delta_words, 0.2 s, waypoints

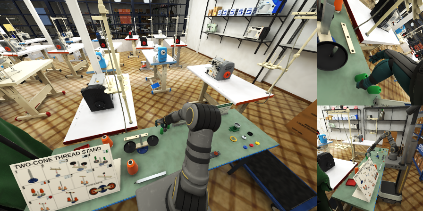R 13 659 515, 1 100 1, -73 0 69, 69, tips 13 -3 104, 17 77 105, 4 81 105. Base. Camera 775, 0 64 77, 100 0 0

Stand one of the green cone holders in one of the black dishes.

R right 41 down 10 away 53 cw 8 close 4t500501500i500498500m500495500 B500500500
